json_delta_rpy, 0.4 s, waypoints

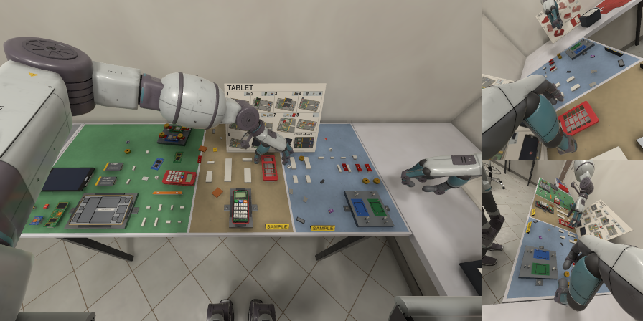R 414 -578 136, 1 0 -100, 43 90 1, 12, tips 24 35 133, 26 80 135, 9 54 93. L 584 -125 60, 0 0 -100, -2 100 0, 96, tips 22 0 153, 30 -115 155, 6 -117 154. Base. Head 0 53. Camera 122 0 666, 60 0 -80, 0 -100 0

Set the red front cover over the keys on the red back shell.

{"right": {"position": {"x": -0.4, "y": -0.1, "z": -0.5}, "rotation": {"roll": -0.2, "pitch": -0.1, "yaw": -0.1}, "thumb": {"thumb_x": 0.1, "thumb_y": 0.5, "thumb_z": 0.0}, "index": {"index_x": 0.2, "index_y": -0.6, "index_z": -0.1}, "middle": {"middle_x": 0.0, "middle_y": 0.0, "middle_z": 0.1}}, "left": {"position": {"x": -4.2, "y": 0.4, "z": -3.0}, "rotation": {"roll": 0.0, "pitch": 0.1, "yaw": -0.3}, "grip": 0.68, "thumb": {"thumb_x": 0.0, "thumb_y": -7.9, "thumb_z": 0.0}, "index": {"index_x": 0.0, "index_y": 8.2, "index_z": 0.0}, "middle": {"middle_x": 0.0, "middle_y": 8.0, "middle_z": 0.0}}}
